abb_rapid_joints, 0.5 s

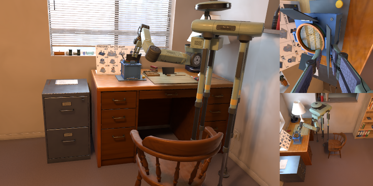R joints -59 95 62 112 89 94 82, 736 -2 243, 40 -14 -91, -61 69 -38, 22. Torso joints 605. Base. Camera -252 1900 576, 41 -86 -31, -89 -45 5
MoveAbsJ [-59.0,95.3,61.9,112.3,88.9,93.6,81.7], vmax, fine, tool0;
g_MoveTo 22.0;
Set_torso [604.5];
Set_base [0.0,0.0,0.0];

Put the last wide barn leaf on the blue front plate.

MoveAbsJ [-59.5,97.3,57.7,111.8,85.5,96.7,81.4], vmax, fine, tool0;
Set_torso [603.5];
